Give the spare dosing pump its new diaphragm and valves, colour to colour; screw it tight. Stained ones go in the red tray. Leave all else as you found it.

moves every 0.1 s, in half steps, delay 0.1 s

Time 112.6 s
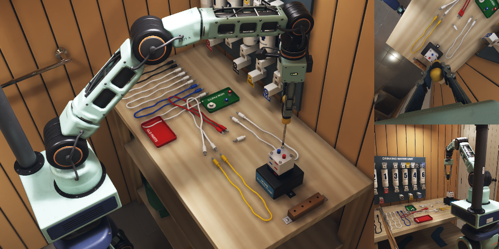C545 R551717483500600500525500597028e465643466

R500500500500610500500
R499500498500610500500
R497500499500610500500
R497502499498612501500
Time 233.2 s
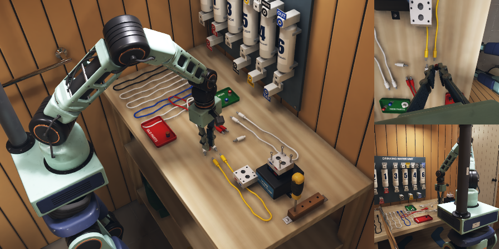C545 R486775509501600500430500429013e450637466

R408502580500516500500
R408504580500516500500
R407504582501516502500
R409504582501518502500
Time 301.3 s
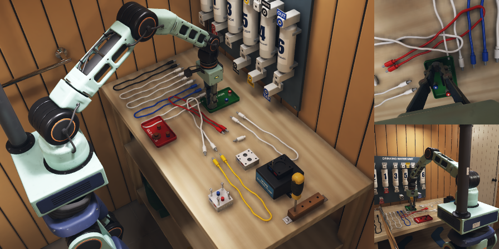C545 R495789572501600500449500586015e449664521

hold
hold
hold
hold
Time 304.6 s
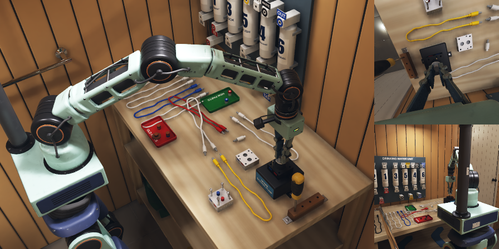C545 R549764476500600500448500586014e467660469

R500530500
R500524500
hold
hold
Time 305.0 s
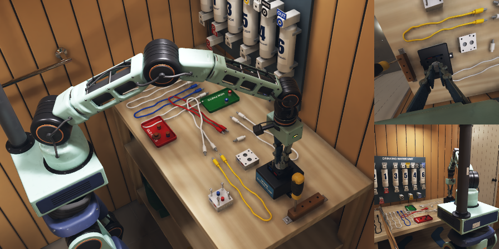C545 R549770476501600500448500586014e469663469

hold
hold
R501502502500502500510
R501500502
hold
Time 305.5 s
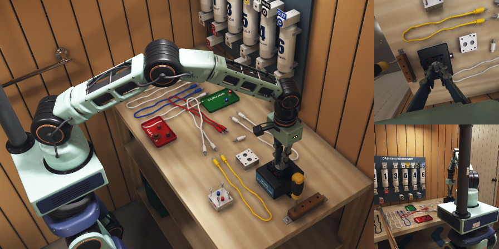C545 R549770476500600500449500586018e469663469

hold
hold
R502468499
R497440503
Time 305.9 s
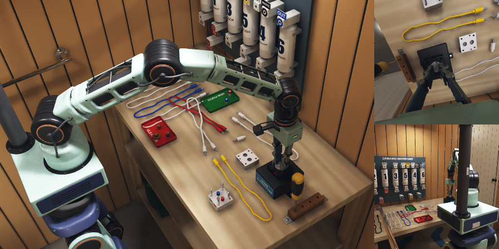C545 R549770476500600500449500586023e468662469

R478436520
R455456542501498502540
R439488560501498502540
R433516567500500500540e468458523
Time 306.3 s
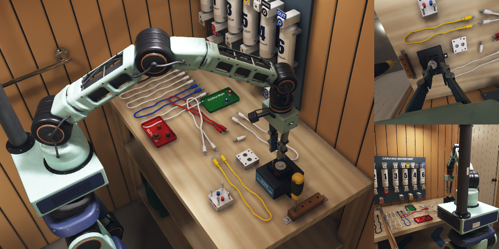C545 R542758483500600500448500586027e461650472

R433538567500500500540
R437552561501500502532
R449570549
R467582534
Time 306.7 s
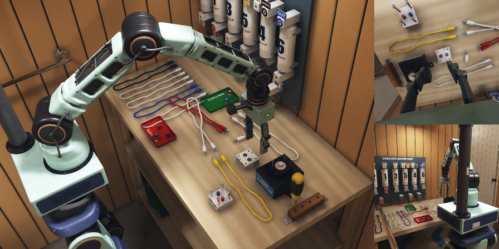C545 R528767496500600500449500586076e458647478

R483578516500500500500
R493560505
R498534501
hold
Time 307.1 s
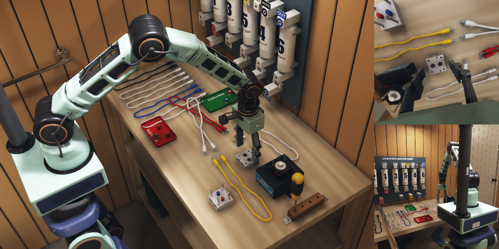C545 R524782499500600500449500586076e462653480

hold
hold
hold
hold
R500526500
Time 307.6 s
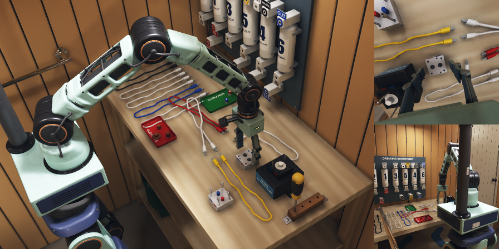C545 R525783499500600500449500586076e462653480

R499550498
R499542498
hold
hold
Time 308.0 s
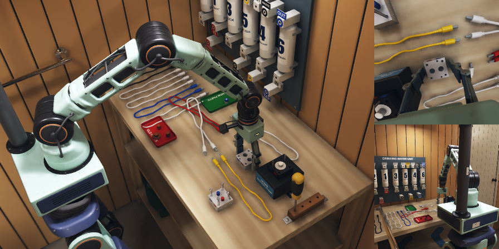C545 R525790499500600500449500586076e465657481

R500498500500500500460
R500500500500500500460
R500500500500500500460
R500500500500500500460
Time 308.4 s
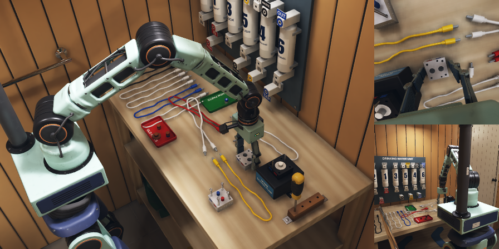C545 R524790499500600500449500586061e465657481

R500500500500500500460
R500500500500500500490
R500500500498500501490
R500500500500500500490
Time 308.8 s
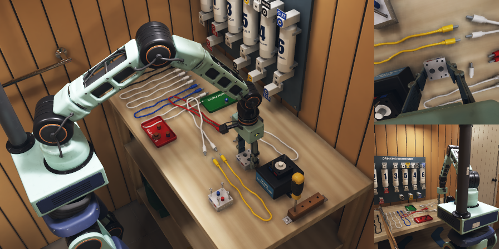C545 R524790499500600500449500586057e465657481

R500500500500500500500
hold
hold
hold
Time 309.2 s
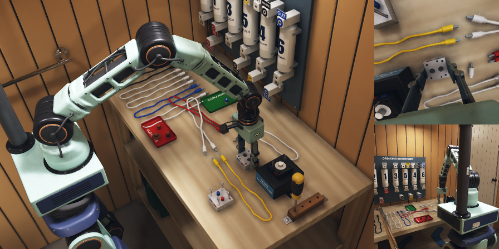C545 R524790499500600500449500586057e465657481

hold
R500492500
R500480500
R500448500
R500416500
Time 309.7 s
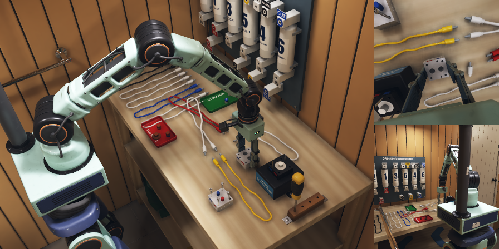C545 R524787499500600500449500586057e464656481

R508394492
R518392481
R540410461
R559430441
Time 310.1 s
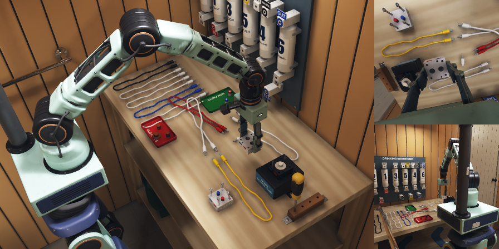C545 R528764496500600500448500586057e457646478

R573458427
R578476424
R570486432
R554492448
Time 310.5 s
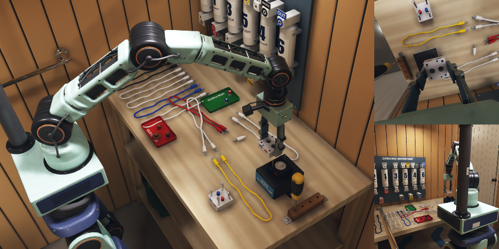C545 R545755479499600500449499586057e464654469

R527496473
R509498492
hold
hold
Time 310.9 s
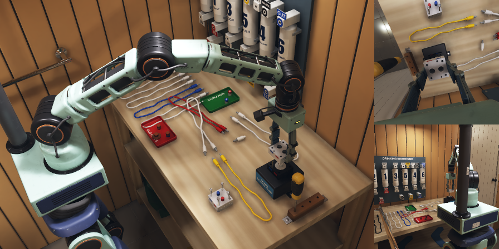C545 R549755476500600500449500586057e466656468

R500518500
R500534500
R500536500
R500522500
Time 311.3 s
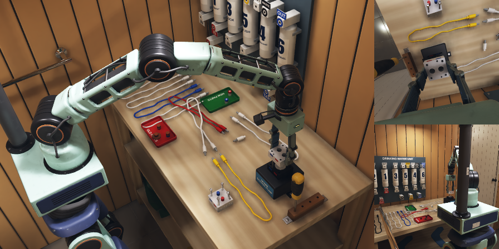C545 R549760476500600500449500586057e466658468

R498510501
hold
hold
hold
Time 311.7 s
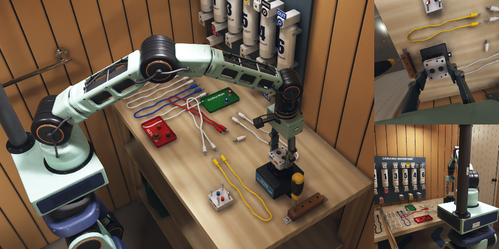C545 R549762476500600500449500586057e467659468

hold
R500518500
R500536500
R500536500
R500520500
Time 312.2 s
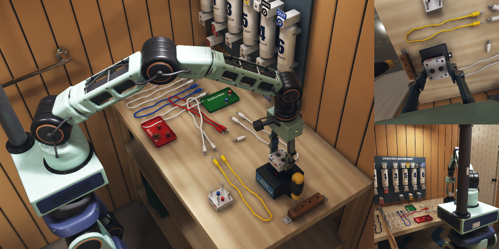C545 R549767476500600500449500586057e468662468

R500508500
hold
hold
R500504500500500500517
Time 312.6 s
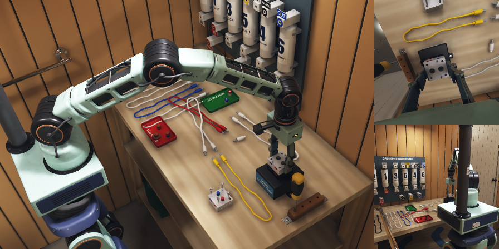C545 R549769476500600500449500586057e469662468

hold
hold
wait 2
R500502500
hold
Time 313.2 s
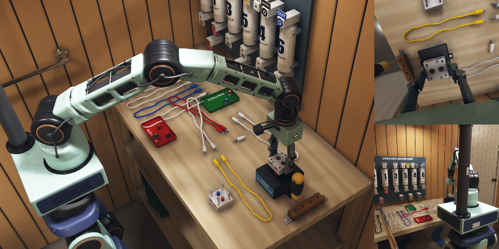C545 R549769476500600500449500586073e469662468

hold
hold
hold
R500464500
R499434507500504500460
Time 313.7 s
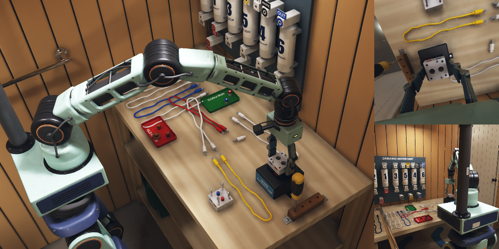C545 R548768476500600500449500586074e468661468

R485444540500518500460
R470478576500534500460
R464504601500544500460
R462518606500548500470
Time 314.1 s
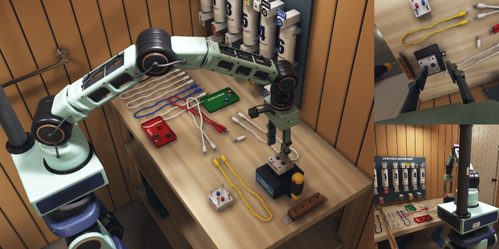C545 R544759487500600500465500594044e463654476

R461524605499548503500
R460526607501550502500
R460526607500548500500
R462524606500548500500
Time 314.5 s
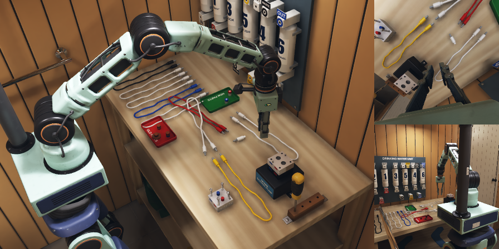C545 R536764508500600500497500600021e461653487

R462524606500548500500
R462524606500548500500
R460526607500548500500
R461524605500548500500
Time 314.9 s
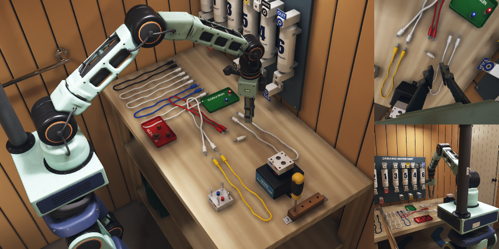C545 R526770534500600500537500593021e455657506

R461524605500550500500
R461524609502550499500
R462526606502548499500
R463524604500546500500
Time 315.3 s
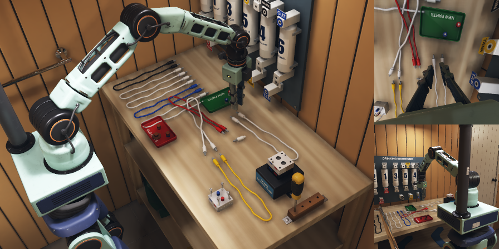C545 R517775558500600500568500573021e450664520

R467520589500540500500
R475516568502532499500
R487508536502518499500
R498502510
